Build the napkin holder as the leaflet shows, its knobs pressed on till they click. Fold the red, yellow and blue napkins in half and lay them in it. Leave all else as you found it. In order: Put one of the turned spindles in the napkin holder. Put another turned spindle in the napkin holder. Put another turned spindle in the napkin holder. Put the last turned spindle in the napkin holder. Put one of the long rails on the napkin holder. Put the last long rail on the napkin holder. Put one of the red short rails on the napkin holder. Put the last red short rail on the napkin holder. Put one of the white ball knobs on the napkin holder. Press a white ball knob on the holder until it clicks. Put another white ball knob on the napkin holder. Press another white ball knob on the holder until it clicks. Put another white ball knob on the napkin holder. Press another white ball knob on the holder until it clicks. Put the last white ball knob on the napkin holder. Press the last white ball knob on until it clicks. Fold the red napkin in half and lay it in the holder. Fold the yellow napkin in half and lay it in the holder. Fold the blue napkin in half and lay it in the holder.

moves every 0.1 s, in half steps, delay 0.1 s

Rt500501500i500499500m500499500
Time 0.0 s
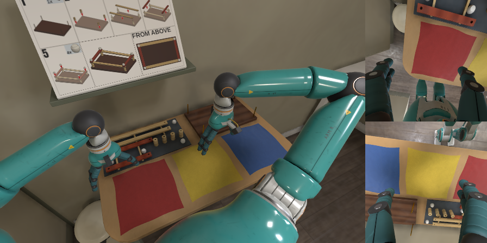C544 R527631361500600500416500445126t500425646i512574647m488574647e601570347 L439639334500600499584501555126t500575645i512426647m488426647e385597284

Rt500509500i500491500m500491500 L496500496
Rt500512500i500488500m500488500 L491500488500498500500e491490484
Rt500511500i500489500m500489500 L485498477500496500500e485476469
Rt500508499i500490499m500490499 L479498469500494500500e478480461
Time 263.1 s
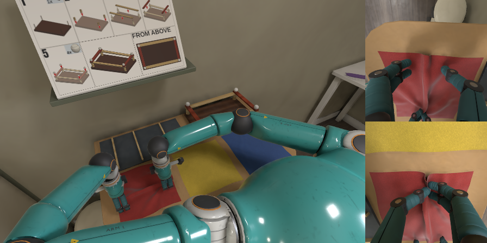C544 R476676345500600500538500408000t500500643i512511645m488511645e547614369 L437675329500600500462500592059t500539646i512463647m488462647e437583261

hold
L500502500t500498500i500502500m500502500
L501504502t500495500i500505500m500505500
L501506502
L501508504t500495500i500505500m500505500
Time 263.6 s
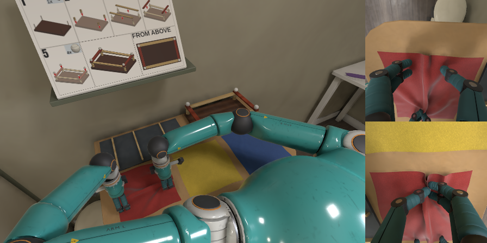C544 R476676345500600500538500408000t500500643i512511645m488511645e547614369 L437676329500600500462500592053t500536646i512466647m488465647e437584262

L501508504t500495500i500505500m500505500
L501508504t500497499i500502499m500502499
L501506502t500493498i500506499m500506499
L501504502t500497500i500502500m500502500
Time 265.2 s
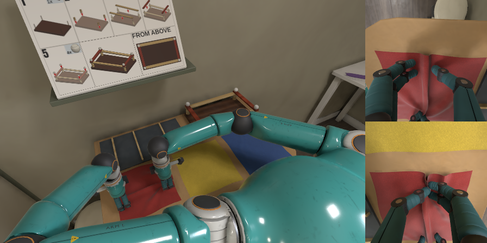C544 R476676345500600500538500408000t500500643i512511645m488511645e547614369 L437677330500600500462500592028t500518645i512471646m488475647e436585263

Lt500495500
Lt500495500
Lt500495500
Lt500495500
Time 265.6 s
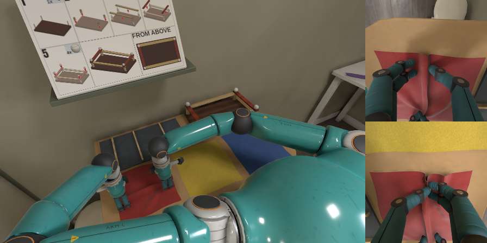C544 R476676345500600500538500408000t500500643i512511645m488511645e547614369 L437677330500600500462500592023t500513646i512470646m488474647e436585263

Lt500495500
Lt500494500
Lt500496499
Lt500494497i500504499m500505499
Lt500490495i500508499m500509498
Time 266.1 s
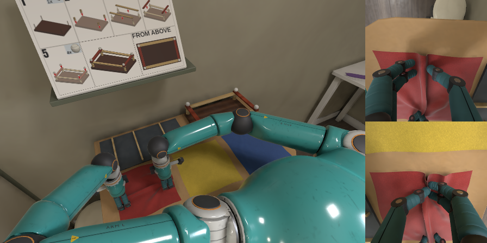C544 R476676345500600500538500408000t500500643i512511645m488511645e547614369 L437677330500600500462500592018t500508645i512471646m488475646e436585263

Lt500488494i500511498m500511497
hold
Lt500494498i500508499m500506499
Lt500496499i500505499m500504499
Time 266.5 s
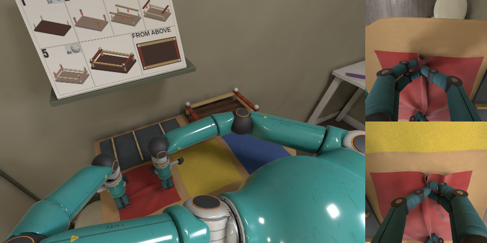C544 R476676345500600500538500408000t500500643i512511645m488511645e547614369 L437678330500600500462500592000t500497640i512480645m488484644e436585263

Lm500504500
Lt500496499i500504499m500505499
hold
hold
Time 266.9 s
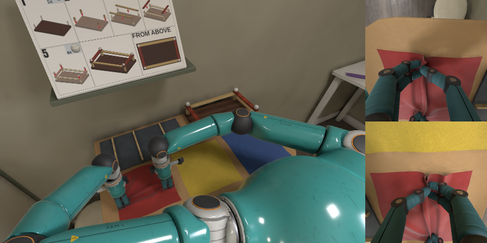C544 R476676345500600500538500408000t500500643i512511645m488511645e547614369 L437678330500600500462500592000t500496641i512482644m488485645e436585263

R500500500 L498498501i500504500m500506499
R500496500 L500494500t500496498
R500490500 L500490500t500495498i500504499
R500486500 L500486500i500504499m500506498
R500484500 L500484500t500494498i500505499
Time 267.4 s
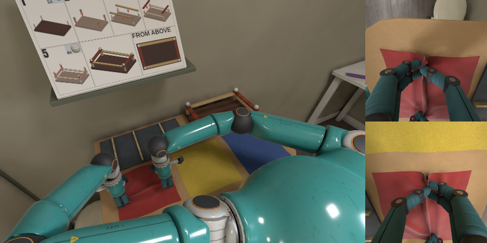C544 R476674345500600500538500408000t500500643i512511645m488510645e547613369 L437675330500600500462500592000t500496642i512483645m488485645e437584262

R500482500 L500484500m500507498
R500482500 L500484500t500494497
R500482500 L500482500t500494497i500506498m500508498
R500480500 L500480500t500493497
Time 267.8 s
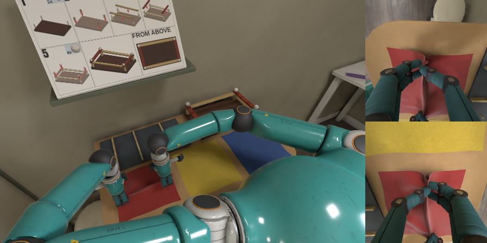C544 R476671345500600500538500408000t500500643i512511645m488510645e547612369 L437672330500600500462500592000t500496642i512483646m488485646e437583261

R500478500 L500478500
R500474500 L500474500
R500470500 L500472500i500507498m500509497
R500468500 L500470500
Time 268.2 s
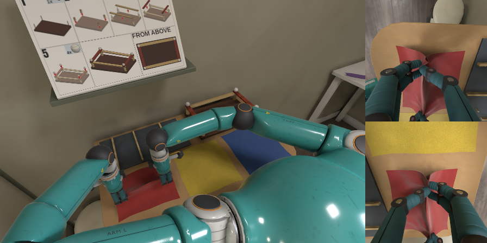C544 R476666345500600500538500408000t500500643i512511645m488510645e547609369 L437667330500600500462500592000t500495643i512483646m488485646e439582260

R499468502 L500468500
R499470502 L500468500
R500470500 L500468500
R499468498 L500468500
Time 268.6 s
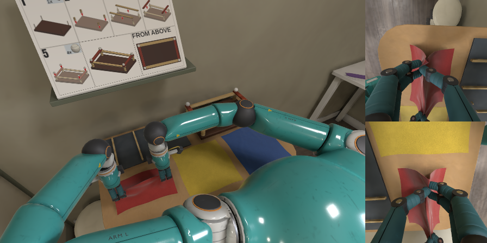C544 R476658345500600500538500408000t500500643i512511645m488510645e547604369 L437659330500600500462500592000t500495643i512483646m488485646e440580258

R500468500 L500468500
R500468500 L500470500
R500470500 L500470500
R500472500 L500474500
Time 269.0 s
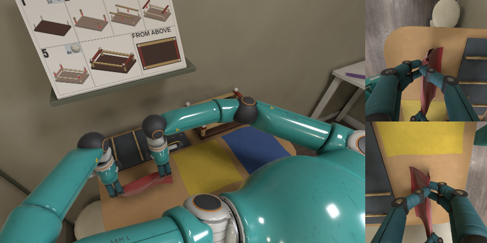C544 R476651345500600500538500408000t500500643i512511645m488510645e547600368 L437652330500600500462500592000t500495643i512483646m488485646e441579256

R500476500 L500476500e499506496
R500480500 L500480500
R500484500 L500484500
R500488500 L500490500
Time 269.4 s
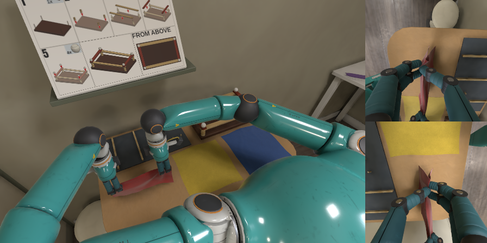C544 R476647345500600500539500408000t500500643i512511645m488510645e547598367 L437648330500600500462500592000t500495643i512483646m488485646e441580255

R500492500 L500492500
hold
hold
R500500500
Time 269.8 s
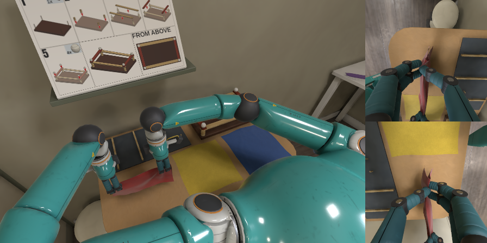C544 R476646345500600500538500408000t500500643i512511645m488510645e547597367 L437647330500600500462500592000t500495643i512483646m488485646e441580255

hold
hold
hold
hold
hold
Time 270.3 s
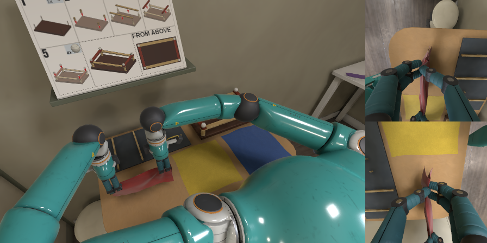C544 R476646345500600500538500408000t500500643i512511645m488510645e547597367 L437647330500600500462500592000t500495643i512483646m488485646e441580255

hold
hold
hold
hold
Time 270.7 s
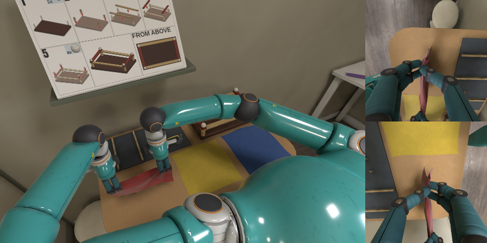C544 R476646345500600500538500408000t500500643i512511645m488510645e547597367 L437647330500600500462500592000t500495643i512483646m488485646e441580255

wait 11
R501500502
R505498503 L505498503
R510496508 L510496508
R516496512 L516494512
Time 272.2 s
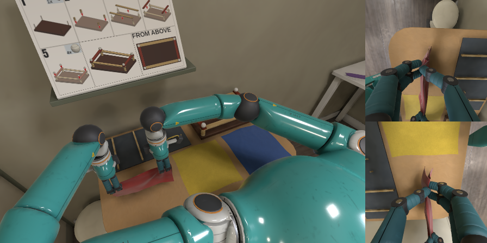C544 R476645345500600500539500408000t500500643i512511645m488510645e547597367 L437647330500600500462500592000t500495643i512483646m488485646e441580255

R521494517 L521494517
R526492522 L526492522
R531488525 L533490524
R539486529498500499500 L539486529
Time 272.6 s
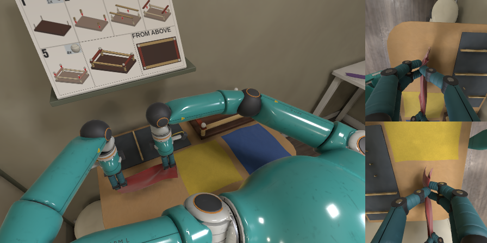C544 R481644349500600500539501408000t500500643i512511645m488510645e551596373 L442645334500600500462500592000t500495643i512483646m488485646e439581259

R544486534 L544484534
R547486537 L550484539499498498500
R550484541 L552484540
R550482541 L551484538
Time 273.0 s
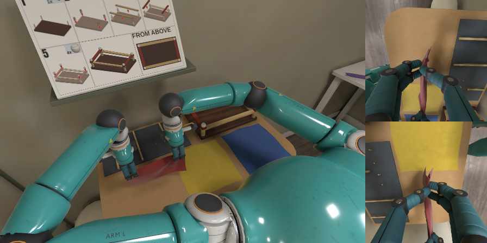C544 R491641357500600500538500408000t500500643i512511645m488510645e561595386 L452642342500600500461500592000t500495643i512483646m488485646e433587271

R550482541500498500500e548480539 L551484538
R552482540e551474536 L552484540
R552482540 L552482540
R552484540499500498500 L552482540
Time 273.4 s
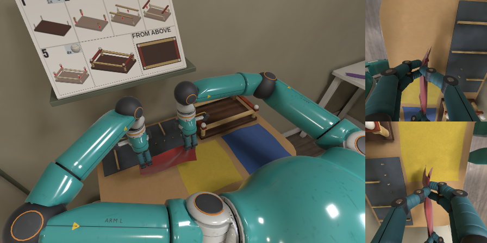C544 R502636366499600500539500408000t500500643i512511645m488510645e572591394 L463638350500600500461500592000t500495643i512483646m488485646e430593287

R551486538 L552486540499498498500e502514578
R551484538e553488527 L551486538
R552486540502498499500 L553488538
R553490538 L555490537502500501500
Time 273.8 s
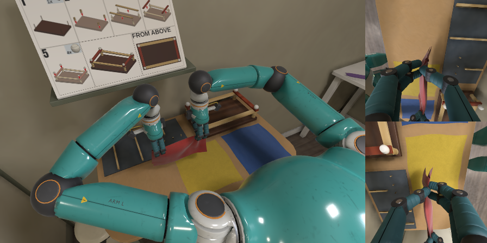C544 R512634374500600500539500408000t500500643i512511645m488510645e581591399 L473635358500600500460500592000t500495643i512483646m488485646e430595299

R555494537502500501500e561482519 L555494537504500501500
R555494537 L555494537504500501500
R555492535504500501500 L555494537504500501500
R557496537e531500506 L555496537504500501500e528488561
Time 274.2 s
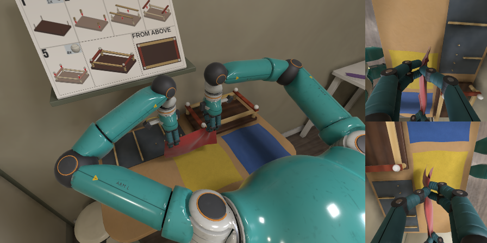C544 R525632383499600502540503408000t500500643i512511645m488510645e597588405 L487633367499600502460497592000t500495643i512483646m488485646e435596319

R555494537502500501500e561500513 L555496535504500501500e533478553
R557496537502500501500 L557494535504500501500e535482555
R557494537504500501500 L557494537e538492558
R557496535 L555496537504500501500e539490554
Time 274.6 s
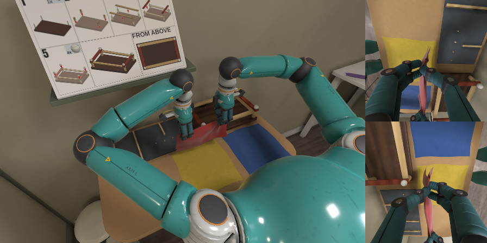C544 R537631391498600505540505408000t500500643i512511645m488510645e611588407 L499632375498600505460494591000t500495643i512483646m488485646e443593331

R555494537502500501500 L555494535e541476545
R555494537504500501500 L555492537504500501500e545474544
R557498537504500501500 L557496537504500501500e545488546
R557494537 L555494537504500501500e547492545
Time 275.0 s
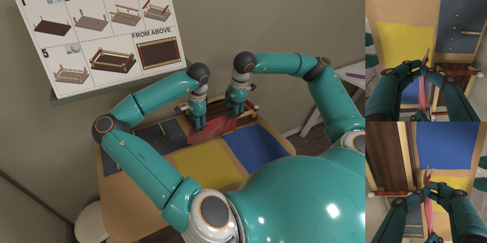C544 R548630398497600507540508409000t500500643i512511645m488510645e621588408 L509631382497600507460492591000t500495643i512483646m488485646e449589339

R557494535502500501500 L555496537504500501500e551492544
R557496535504500501500 L555496537504500501500
R555496537 L555496535504500501500
R553494538504500501500 L555494535504500501500
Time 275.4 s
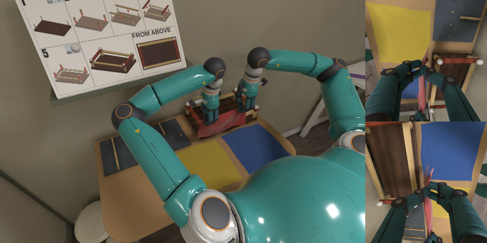C544 R561629407495599510540511409000t500500643i512511645m488510645e638589405 L523630392496599510460489591000t500495643i512483646m488485646e463587351

R554494540504500501500 L553494538504500501500
R546496542507500502500 L546496542507500502500
R538498542509500502500 L536498544509502504500
R528498542509500504500 L526498543512502505500
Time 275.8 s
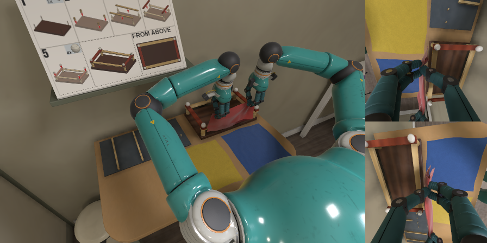C544 R572628416494599514540516410000t500500643i512511645m488510645e648590402 L533629400494599514460485591000t500495643i512483646m488485646e474586357

R517498541511500503500 L517498539512500505500
R511500534511500503500 L511498534511500503500
R510500528509500504500 L508500529509500502500
R508500521 L506500521507500502500
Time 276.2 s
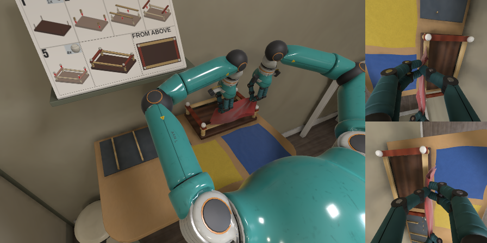C544 R575628425491597522539523411000t500500643i512511645m488510645e652591401 L537629409491597521461477589000t500495643i512483646m488485646e479585359

R506500513504500501500 L506500513
R502500508 L502498508
hold
L500500500
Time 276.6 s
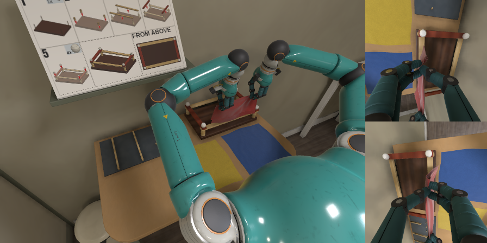C544 R576627427490597524539526412000t500500643i512511645m488510645e653591400 L538629412490597523462475589000t500495643i512483646m488485646e480585360

hold
hold
hold
hold
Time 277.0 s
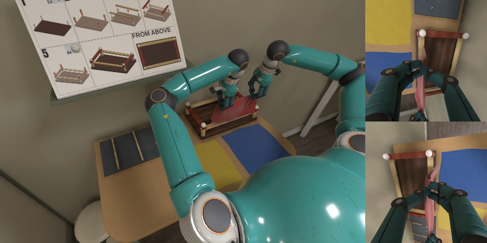C544 R576627427490597524539526412000t500500643i512511645m488510645e653591400 L538629412490597524462474589000t500495643i512483646m488485646e480585360

hold
hold
hold
R499498504501500502500 L499498502502500501500
R498496509 L496496507
